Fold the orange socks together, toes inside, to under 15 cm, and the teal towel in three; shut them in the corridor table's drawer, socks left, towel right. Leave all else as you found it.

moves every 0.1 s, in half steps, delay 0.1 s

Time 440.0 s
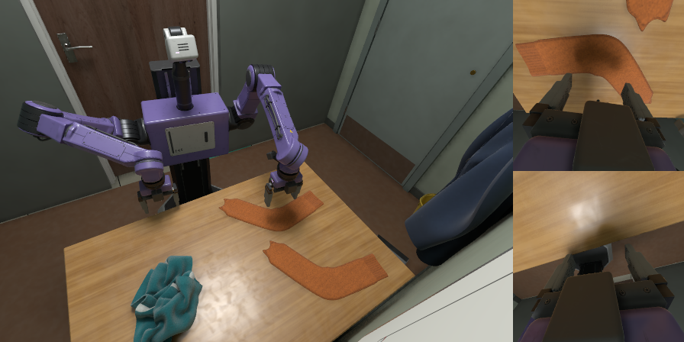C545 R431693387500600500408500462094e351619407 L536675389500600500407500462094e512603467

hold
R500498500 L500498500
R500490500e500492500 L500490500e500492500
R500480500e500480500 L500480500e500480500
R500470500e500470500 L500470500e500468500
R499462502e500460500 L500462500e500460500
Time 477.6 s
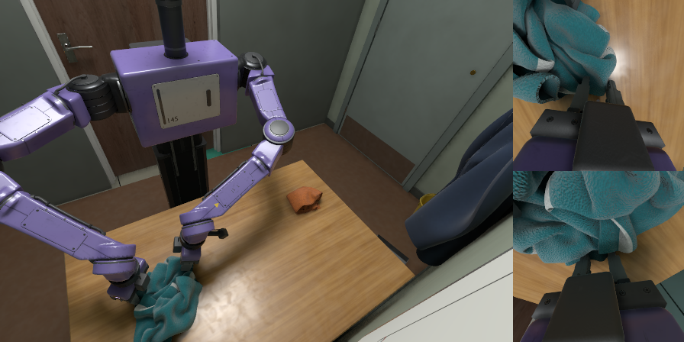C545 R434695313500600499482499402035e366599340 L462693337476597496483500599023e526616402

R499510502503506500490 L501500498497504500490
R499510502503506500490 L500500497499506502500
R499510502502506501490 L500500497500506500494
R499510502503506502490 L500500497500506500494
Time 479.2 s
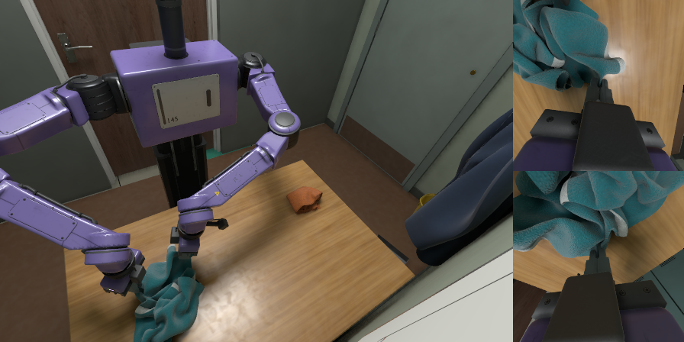C545 R434683314500600500482500402004e362596342 L462681337476597496482500598006e529609401

hold
hold
hold
hold
R504478508499488494500 L515476510497494500500
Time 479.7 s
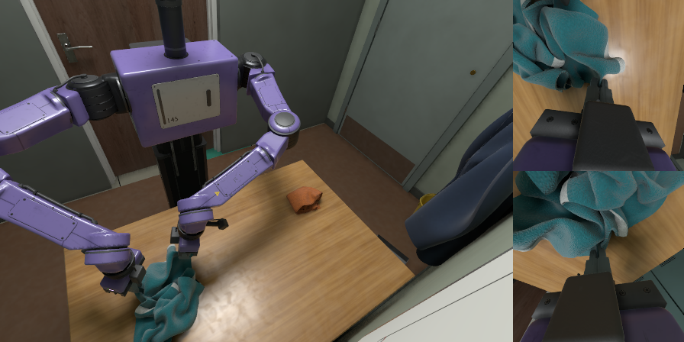C545 R434683314500600500482499402004e362596342 L462681337476597496482500598006e529609401

R508452516497476490500 L531450522496488499500
R511426525496466488500 L546422535494484498500e572448529
R512414531495462487500 L553410543494482498500
R512408531494460484500e455496532 L558404543493480500500
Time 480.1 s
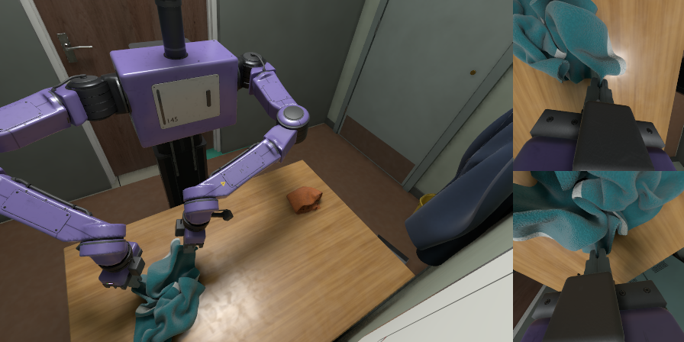C545 R436674317506600498497498400004e356593345 L467671341477597491475503597006e540601406

R512410531496458482500 L558404543494480498500
R512410531497458483500 L556402542494480498500
R513408534496460485500 L555400544491482499500e559438559
R515408538494464484500 L552400547491484499500e555444564
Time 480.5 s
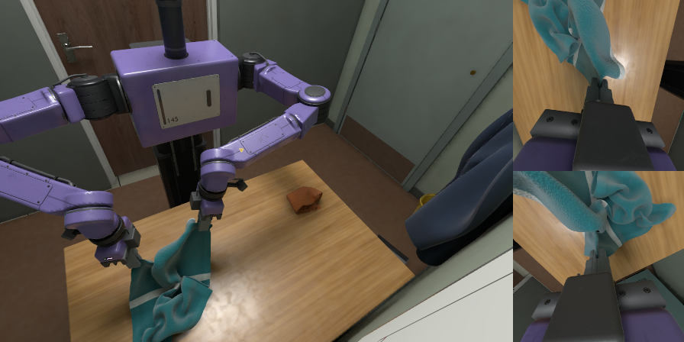C545 R438657322517598498523494403004e349593351 L478653349480596483463508593006e553588415

R517408539494466484500 L551400549490484500500
R517408542496470482500 L548400549490486500500
R518408544496474482500 L543400550489490502500e543454577
R518408547497478480500 L539398552488492504500e539464579
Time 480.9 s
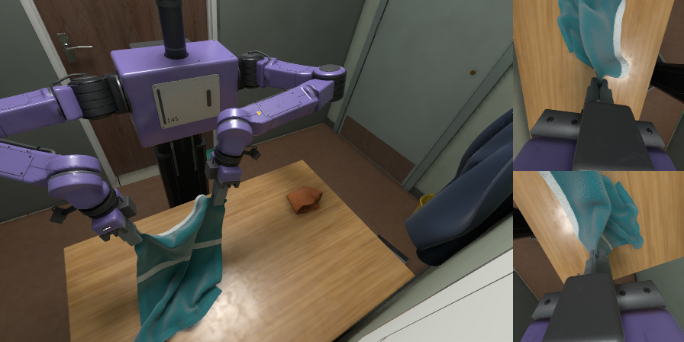C545 R441640330528596499541487410004e345592355 L487635358482595474454515588006e562579429

R520408548497482480500 L536398553487494505500
R522408552497484480500 L534396556487498505500
R522408555496488482500 L531396556484500506500
R523408558497492480500 L528396557484502506500e525486586
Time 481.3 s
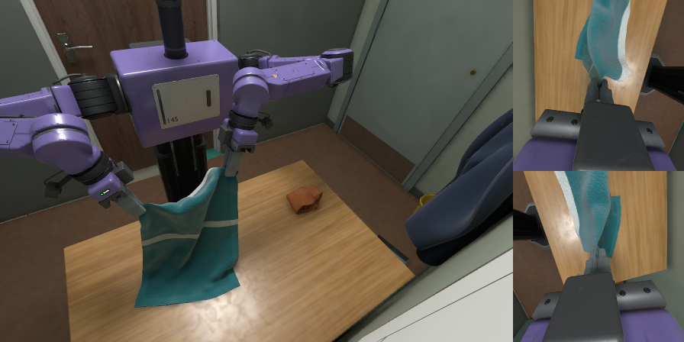C545 R445623339540592500549479415004e343590358 L493616368480592465451521585006e568573445

R523408558497494480500 L523396558483502507500e521494584
R524408559498494479500 L523396558483504507490e515496582
R525410557499494480500 L523396558481504506500e511496581
R522418552498496482500 L522406552484504506500e508500572
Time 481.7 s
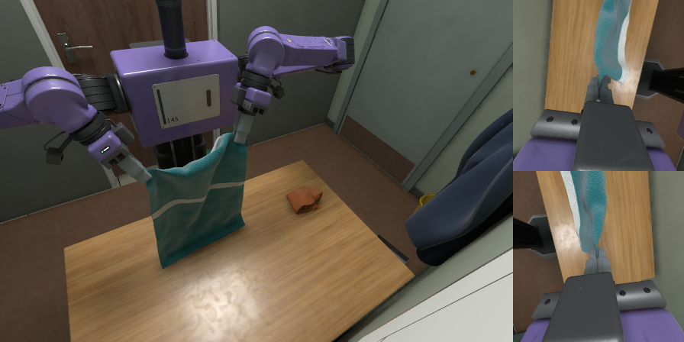C545 R449606350551586500549471418004e343587358 L498597378475586455452529583005e571572460

R518432544498496486500 L518420544487504505500e504502557
R512456528498498489500 L510450527490502503500
hold
L500494500
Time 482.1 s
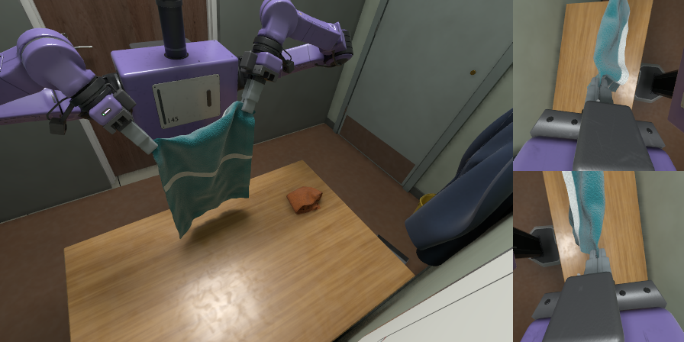C545 R452594357558582500548466419004e344585358 L501585386472581449452534581005e572572468

hold
hold
R499500502
hold
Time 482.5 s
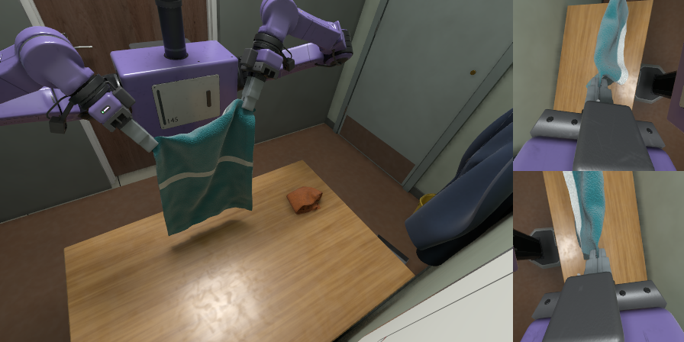C545 R452594357558581500547466419004e344585358 L501584386472581449452534581005e571572468

hold
hold
hold
hold
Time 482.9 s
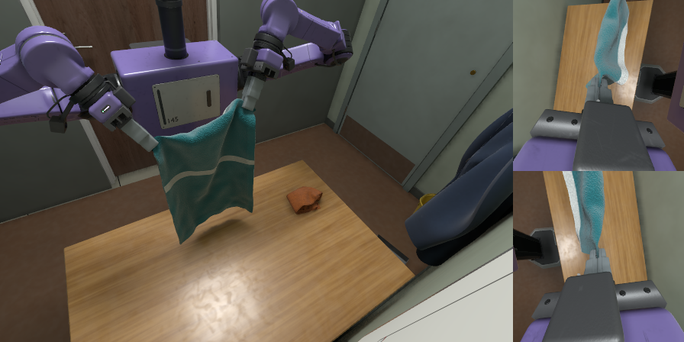C545 R452594357558581500547466419004e344585358 L501584386472581449452534581005e571572468

hold
hold
hold
L500500500
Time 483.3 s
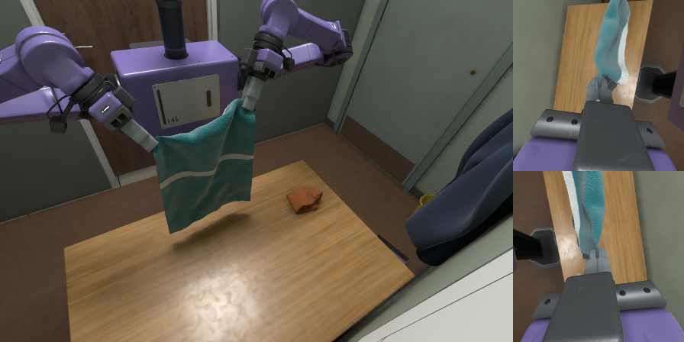C545 R452594357558581500547466419004e344585358 L501584386472581449452534581005e571572468

hold
hold
hold
hold
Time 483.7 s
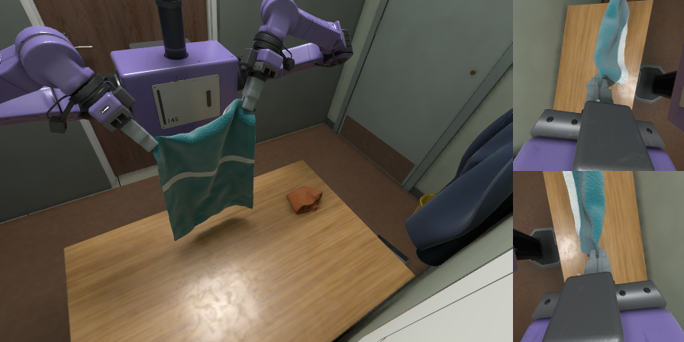C545 R452594357558581500548466419004e344585358 L501584386472581449452534581005e571572468

hold
hold
hold
hold
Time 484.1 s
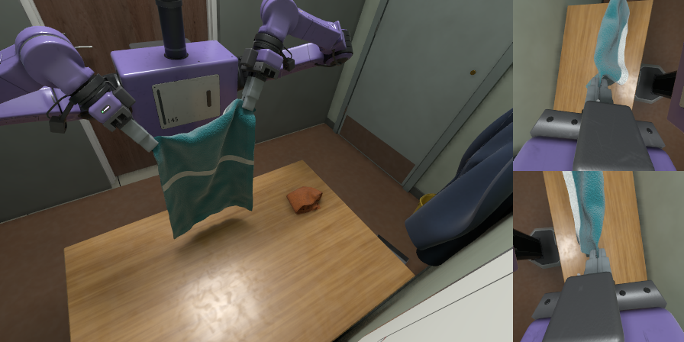C545 R452594357558581500548466419004e344585358 L501584386472581449452534581005e571572468

hold
hold
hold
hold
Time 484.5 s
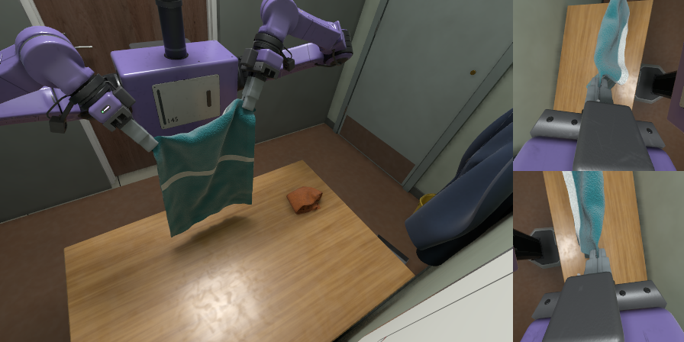C545 R452594357558581500548466419004e344585358 L501584386472581449452534581005e571572468

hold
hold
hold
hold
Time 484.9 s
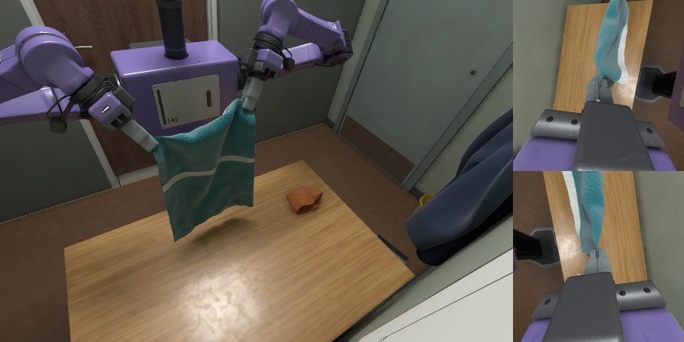C545 R452594357558581500548466419004e344585358 L501584386472581449452534581005e571572468

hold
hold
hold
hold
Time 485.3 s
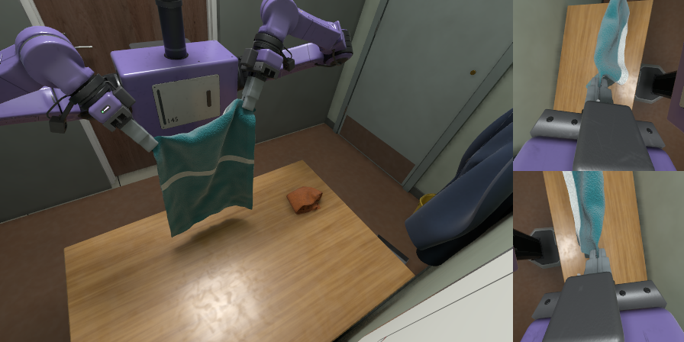C545 R452594357558581500548466419004e344585358 L501584386472581449452534581005e571572468

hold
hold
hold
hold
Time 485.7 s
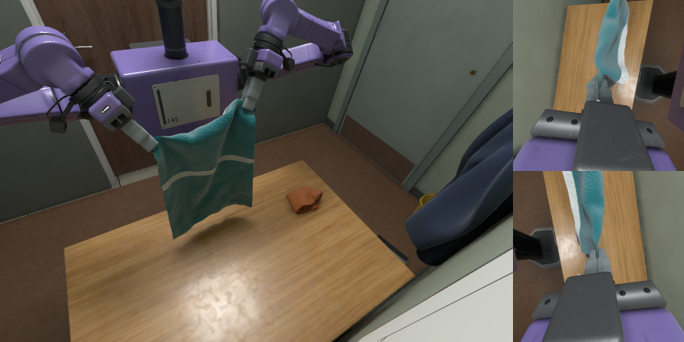C545 R452594357558581500548466419004e344585358 L501584386472581449452534581005e571572468

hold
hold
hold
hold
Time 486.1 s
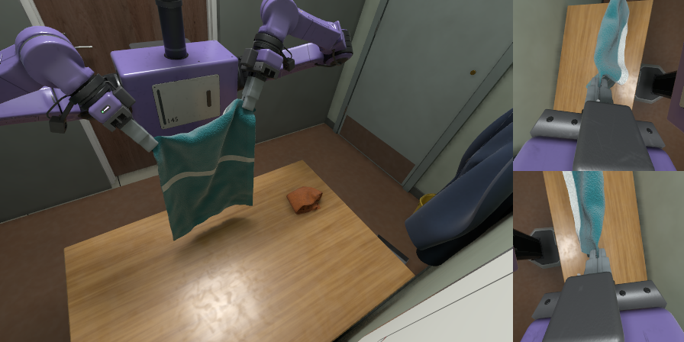C545 R452594357558581500548466419004e344585358 L501584386472581449452534581005e571572468

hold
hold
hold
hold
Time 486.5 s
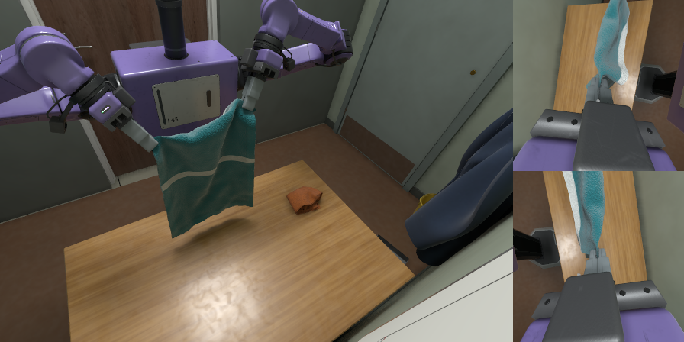C545 R452594357558581500548466419004e344585358 L501584386472581449452534581005e571572468

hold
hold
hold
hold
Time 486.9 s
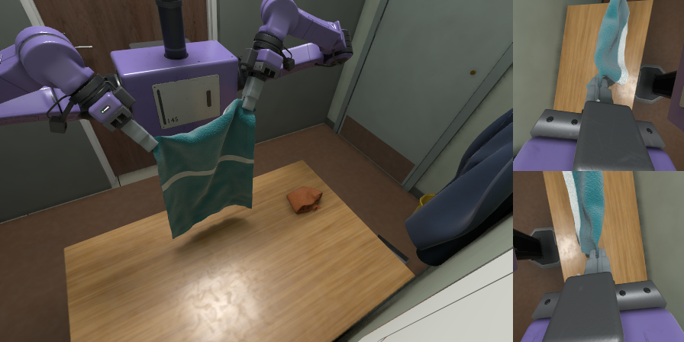C545 R452594357558581500548466419004e344585358 L501584386472581449452534581005e571572468

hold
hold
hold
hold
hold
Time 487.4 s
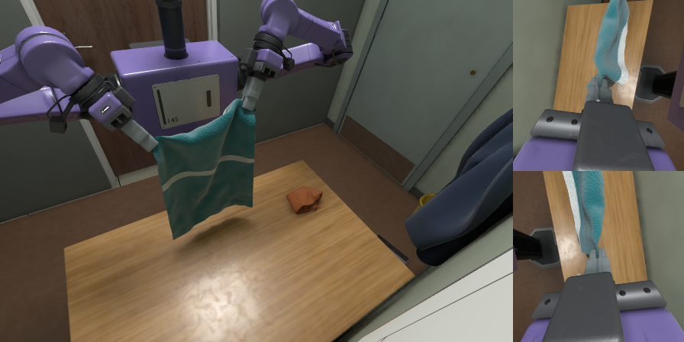C545 R452594357558581500548466419004e344585358 L501584386472581449452534581005e571572468

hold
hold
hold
R502504497 L502502497
R513522478499500502500 L513520478501500498500
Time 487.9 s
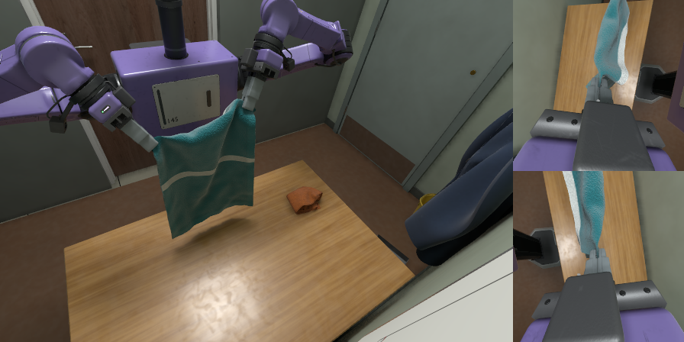C545 R452595357558581500548466419004e344585358 L501584386472581449452534581005e572572468

R527542455498500503500 L527542455
R541560431497502505500 L541562431502498497500
R549568414495504504500 L550570415502498494500
R553568408495504504500 L556570407500496493500e505530452
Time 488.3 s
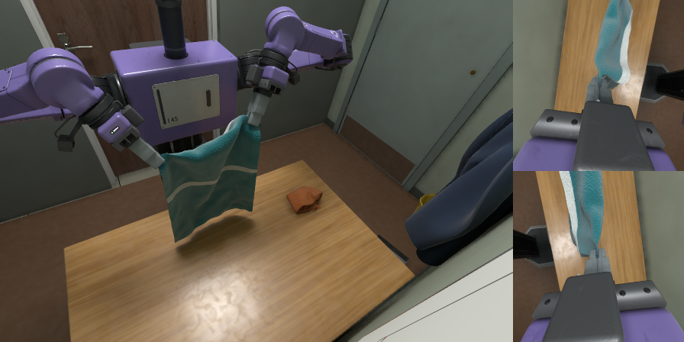C545 R458604346556583499548466419004e348584354 L507594375474583451452534581005e572575463

R554564406492504504500 L556564405500496493500
R554558406492504504500e555496458 L557560403499496492500
R556554405492504504500 L560556402499496492500
R554556406492504504500 L561560401500496490500
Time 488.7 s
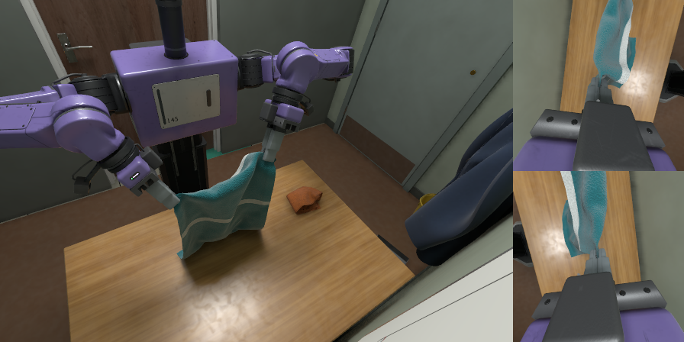C545 R468615329553585495548465419004e358583346 L518606357479585451453535581005e572580453

R553560408492504504500 L558564404500496490500e488526437
R547568416491504506500 L554574411500496490500
R542574424491504506500 L548582419501496491500
R535580437491504506500 L543590430501496491500
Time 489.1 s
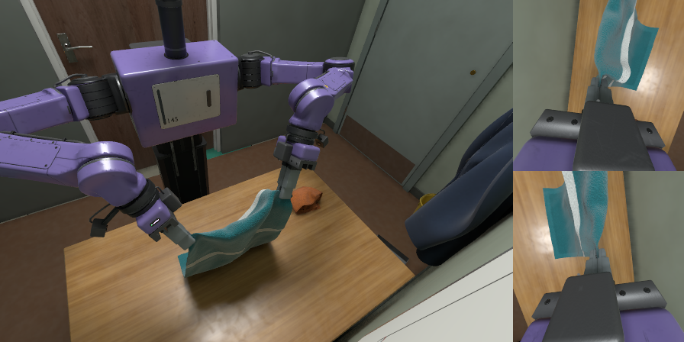C545 R477628313549587490548464420004e369583340 L528619340484586452453536581005e570585442

R530584448491504506500e545524478 L536596439501496491500e485536455
R525588459491504506500 L530602450503494490500e488544462
R519592467493504507500 L525606459503494490500
R514594473493506507500 L520608465503494490500
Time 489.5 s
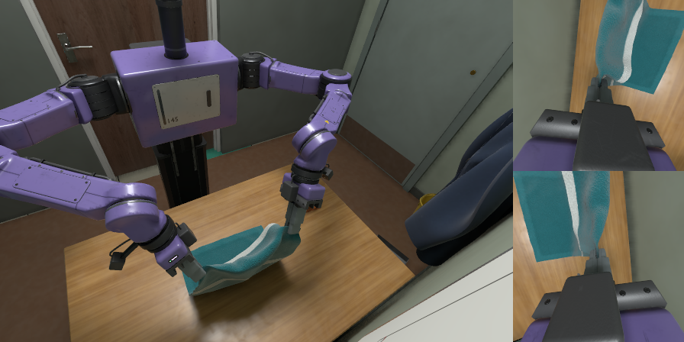C545 R482644305545588485548463420004e377587336 L534638330491588454453537580005e568592434

R511596478494506508500 L518610468503496490500
R510598483494504508500e535532488 L518612471504496491500e481546464
R510596483494504508500e537536489 L518612471503496492500e478548465
R510598483494504508500e539538491 L517614473503496492500e473550461
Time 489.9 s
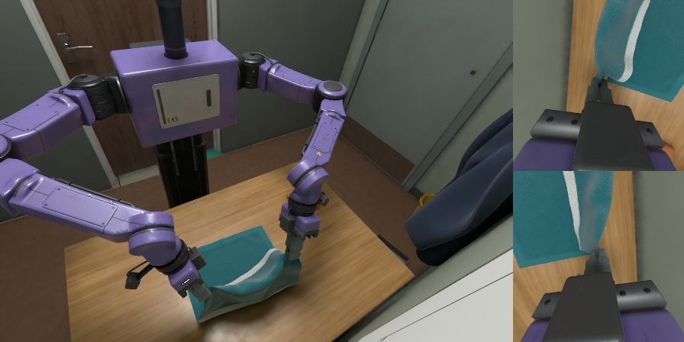C545 R484662301539590482547463420004e384593334 L537659325497590457453537580005e564600428

R510594483493504507500 L515610472504496491500e470548466
R509588484493504507500 L514602473503496492500
R508576486494504505500 L513588478501496491500
R504548491 L509556487
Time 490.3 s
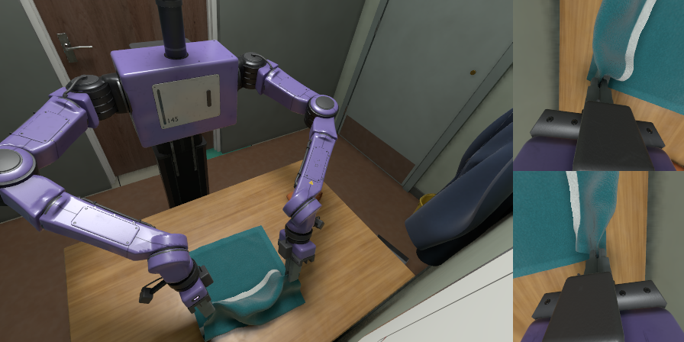C545 R486679298534591477547462420004e392599333 L540678320502591459453537580005e558608421

L505524493500498497500
hold
hold
hold
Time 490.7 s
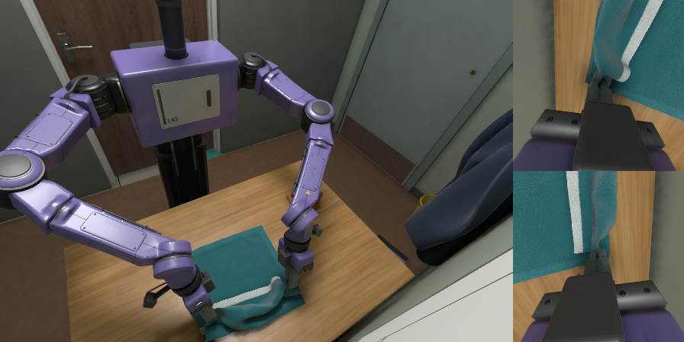C545 R486681298534591477547462420004e393600333 L540681319504591459453537580005e557609420

hold
R501498498502500501540 L498498499500500500540
R500496500500500500540 L500496500500500500540
R500494500500500500530 L500496500500500500529
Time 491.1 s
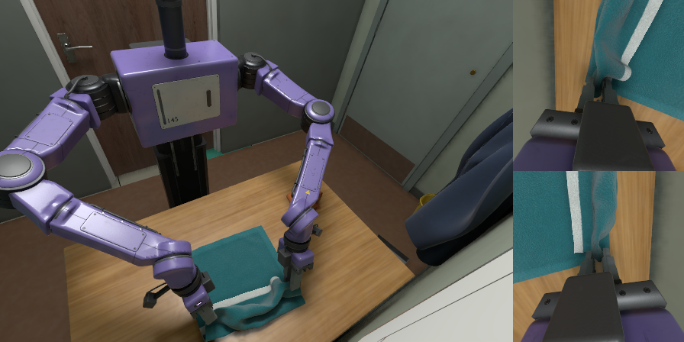C545 R486681298534591477547463420044e393600333 L540681319504591459453537580045e557609420

R499490502 L499490502
R495464507 L495464507
R490436517 L490436517e520470517
R479420539502502504500 L480418542504500501500e529460528
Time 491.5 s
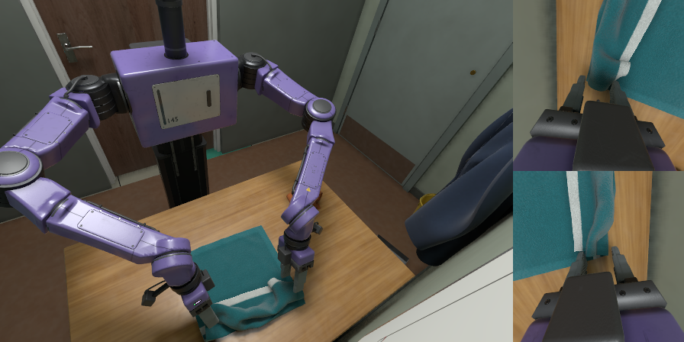C545 R486675299534591477547463420048e391596333 L540675320504591459453537580048e559606422

R464424561506504509500 L469424568510500500500e532458535
R452462581510504514500e464470506 L460460591517500500500e532464535
R443504594513506519500e471484506 L454504607523502499500e524478535
R439536599515508523500e482494504 L451536615527502500500e516492529
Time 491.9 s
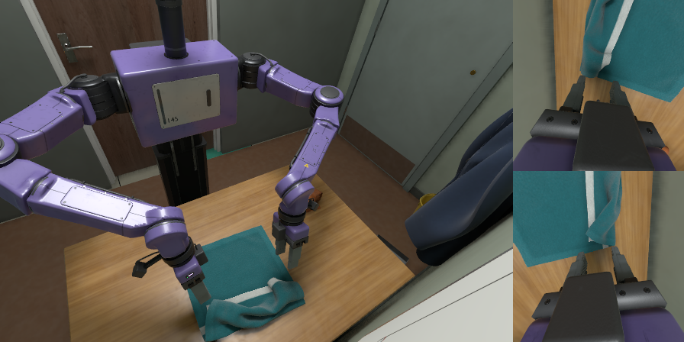C545 R478667312526594480547470417048e384590334 L533667335504594467453531583048e564600428

R439548599515508523500e492498501 L449548616529502501500e517500524
R441552600515508523500e497502500 L451552617529500501500e512502521
R439552599515508523500e500504500 L451552617529502501500e511504520
R444546593514508522500e504506498 L455546608526502501500e507504510
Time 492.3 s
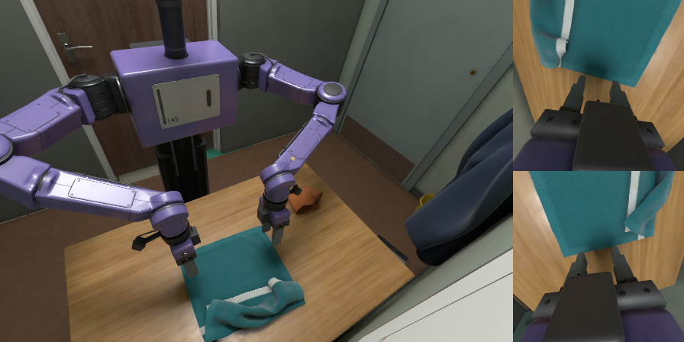C545 R467676330512599488546484413048e382590335 L524676356503599483454516587048e567600433

R453538577512506518500 L462538591522502501500e504502508
R470524550508504513500 L477526557514500500500e502502504
Le500502500
L497504508
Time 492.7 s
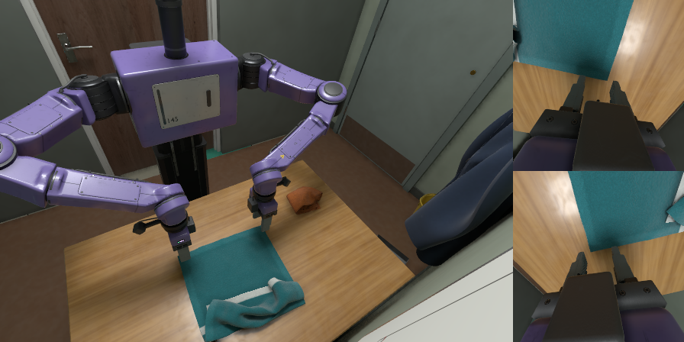C545 R460681341503600493544493411048e383591334 L519681368503600493454508589048e567600434

hold
hold
R500520500 L500518500
R500538500 L500538500
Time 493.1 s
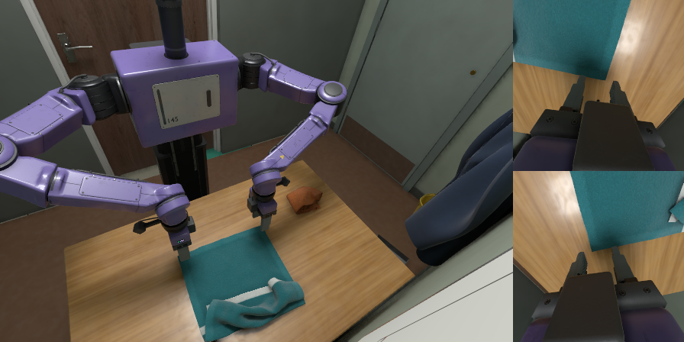C545 R460682341503600493544493411048e384591334 L519682368503600493454507589048e567600434

R500554500 L502552501e493530493
R498554499 L503556500e495532497
R498554499 L503554500e493532495
R497550500500500500488 L500550500500500500488e493528495
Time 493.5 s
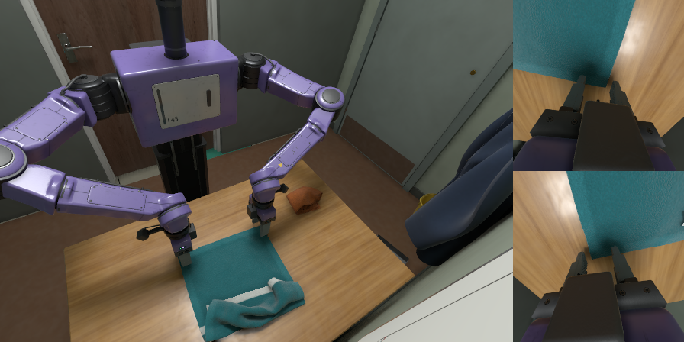C545 R460692340502600494544493411048e386596334 L519692368503600494454507589048e566606433

R500534500503500500500 L499532502502500501500
R500514500503498500476 L499514502503500502476
R500508500504500501500
R500508500505500503464 L500506500506500502490
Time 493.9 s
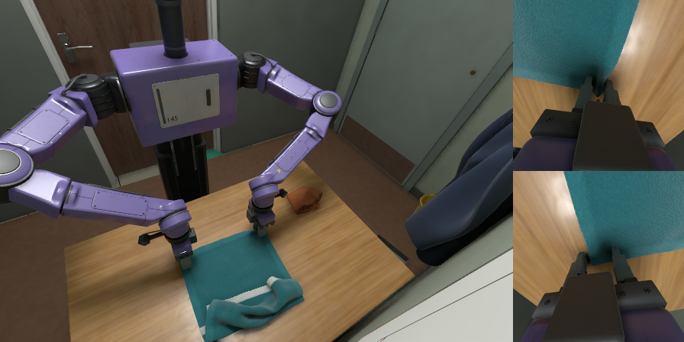C545 R460695340502600495544495411037e387598333 L519695368502600495454506589025e566608432

R500506500505500503500 L500506500508500503490
R498508503507500505493 L500506503508500503493
R498508503508500503493 L500506503507500505493
R499508502508500503500
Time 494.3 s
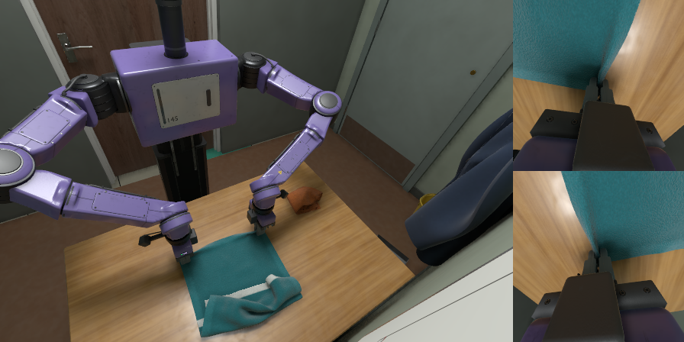C545 R460695340501600498544497410009e388597333 L519695368501600498454502589009e565608431

L500508503506500502500
R498504503 L500504503
R498490503 L500488503
R499470502 L500470503
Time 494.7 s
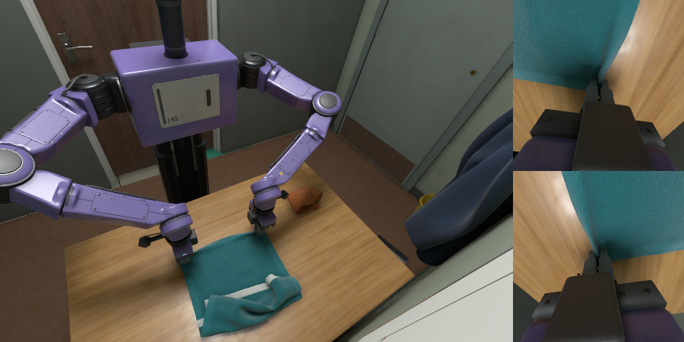C545 R460694340500600499545499410008e388597333 L519694368500600500454500589007e565607431

R500454500e486478502 L500454500
R500448500e488482504 L500448500
R499464502 L500464500
hold
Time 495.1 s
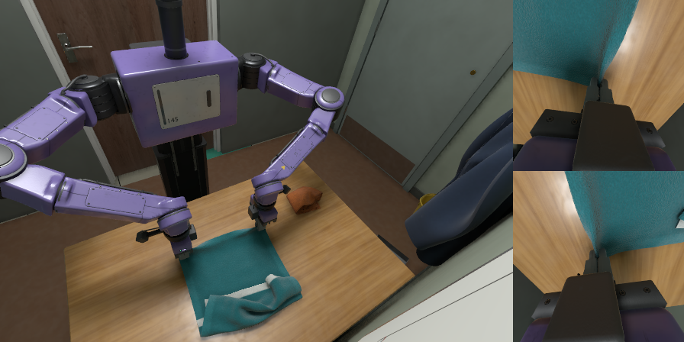C545 R460686340500600500544500410006e385594334 L519686369500600500454500589007e566603432

R500496500500500500490 L500496500500500500500
hold
hold
hold
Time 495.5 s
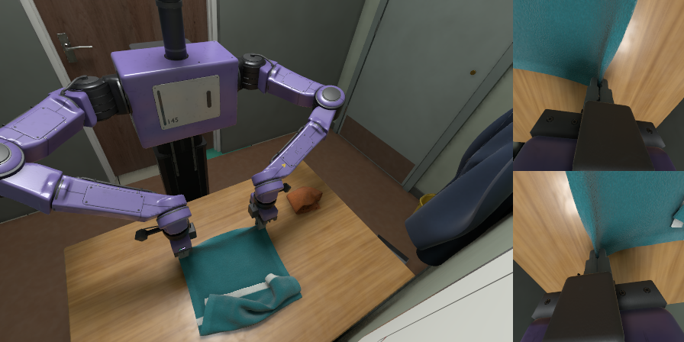C545 R460686340500600500544500410004e385594334 L519686368500600500454500589007e566603432

hold
hold
R510472493500498500500 L505472493
R522440486498496499500 L508440486498498499500e505470506
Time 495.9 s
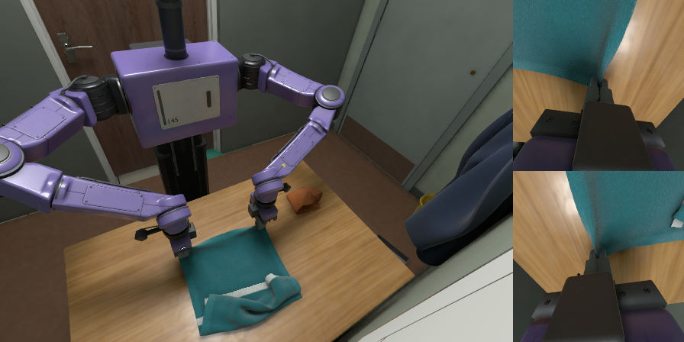C545 R461685340500600500545500411004e385593334 L519685368500600500454500589007e566602432

R532410479496496499500 L512408479495496497500e507458507
R537396475494496498500e509454504 L512396479495496497500e504452508
R540390472494496498500e508456506 L515390476495496497500e501446506
R539388469495494497500e510456507 L515388472494496498500e498446506
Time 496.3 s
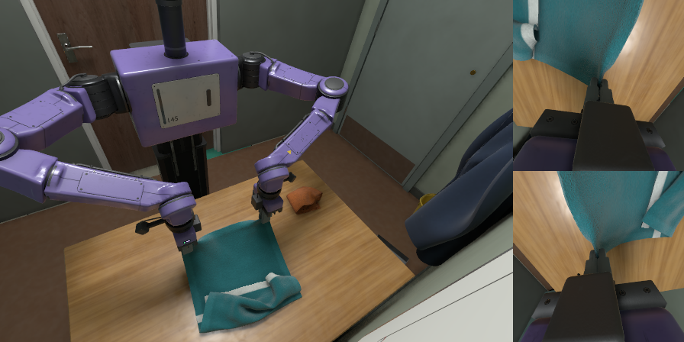C545 R467667336501600497547496412004e387585335 L522667364502600497452504588007e567593433

R540388465493494495500e511454508 L519386467492496497500e497446505
R539388462492496494500e513454509 L523388465492496494500e493448503
R539390459489498495500e515456510 L527390463490498493500e492452501
R538388456487498494500e516458512 L529392459490498493500e490454500
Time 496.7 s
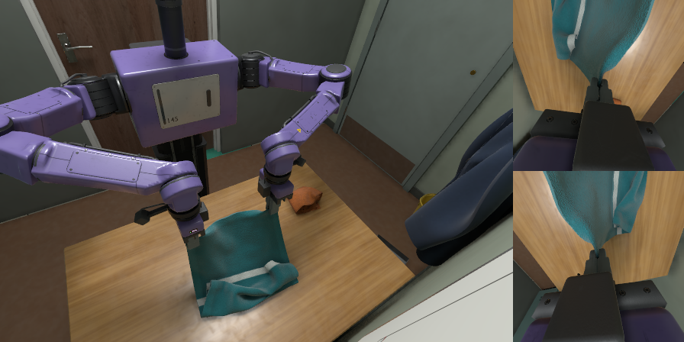C545 R474646329505600492549491413004e389576336 L526646358505600492450510586007e566584434

R538390453486498492500e516460512 L531392456487498494500e487456501
R536392449486498492500e518464513 L535392454486498492500e485458497
R537392448484498491500e521466512 L538390451486500492500e483460496
R535392447484500491500e522466513 L539392449485500490500e481464492
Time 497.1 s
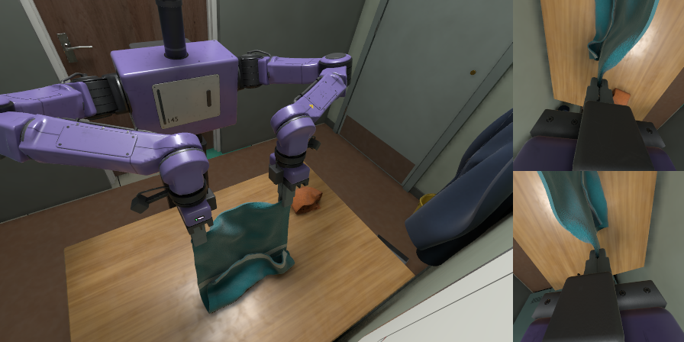C545 R481626320509598484550481415004e393569339 L532625349509598483450519585007e564576434

R537392445483500490500e525468513 L539392449485500490500e479466488
R535392444483500490500e527470514 L540394447483500490500e478468487
R535392444483500490500e531472515 L540392447483500490500e474468484
R535392444483500490500e536474515 L541394449483500490500e472470480
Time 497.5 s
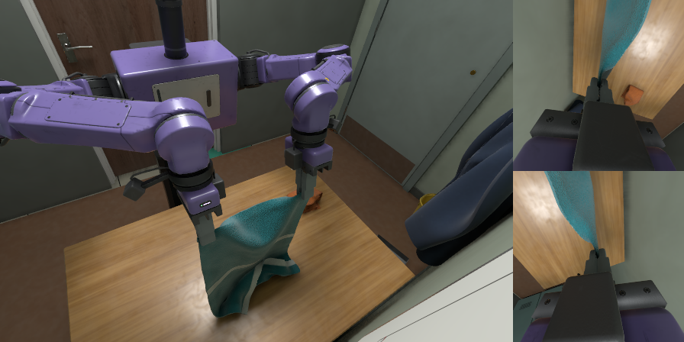C545 R488606309515595474548470418004e398563341 L539606339515595474452530582007e559570431

R537392445483500490500e540474516 L540392447483500490500e467470477
R535392444483500490500e544476517 L540392447483500490500e464472475
R535392444483500490500e550478519 L540392447483498490500e458472470
R534396446483500490500 L540394447483498490500e453474466
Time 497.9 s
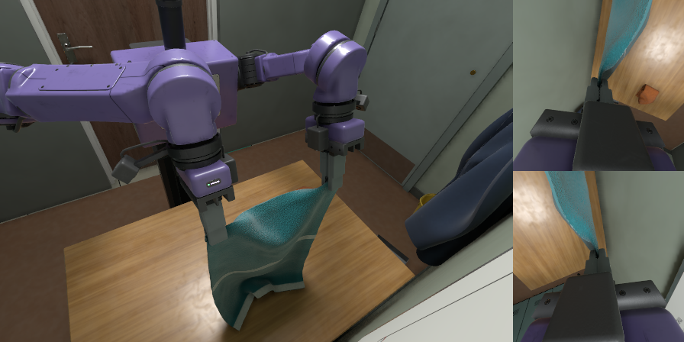C545 R494586299520591465546459421004e407559345 L547585330520591464454541579007e553564426

R531404449484500491500 L536402452485500490500e448476466
R526418457486500492500 L531418460487500491500
R517448473490500493500 L520448475
R508476489
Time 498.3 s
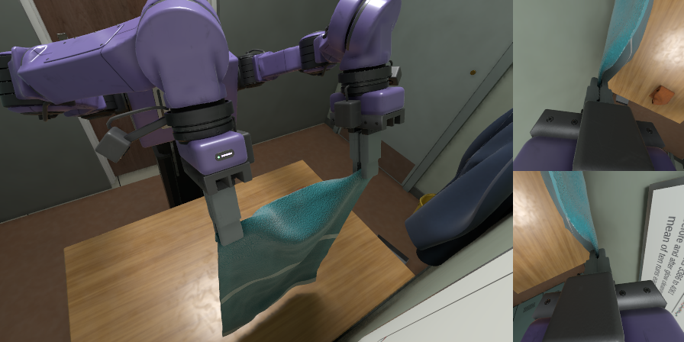C545 R499570291525587458544451425004e417556349 L553570322525587458456549575007e544560420

hold
hold
hold
hold
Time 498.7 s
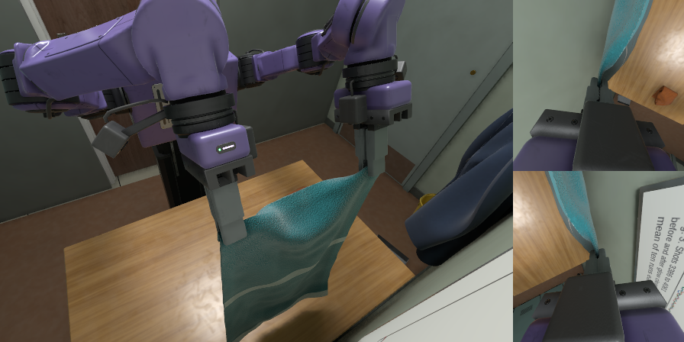C545 R500570291525587457544450425004e417556349 L553570322525587457456550575007e543560420

hold
hold
hold
hold
